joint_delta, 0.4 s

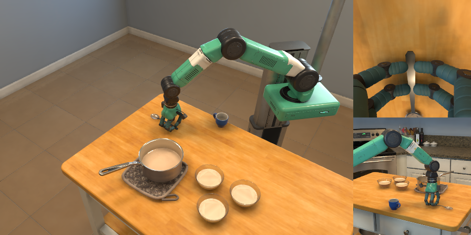R joints 90 57 76 -8 48 -36, 34 -585 0, -11 2 -99, 66 -75 -9, 7, tips 18 -13 130, 18 10 130, -18 9 129, -18 -10 129. Torso joints 870. Camera 1124 -741 985, -75 13 -64, 16 99 0

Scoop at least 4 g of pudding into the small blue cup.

R501502497503503496504t500496500i500504500m500504500r500497500
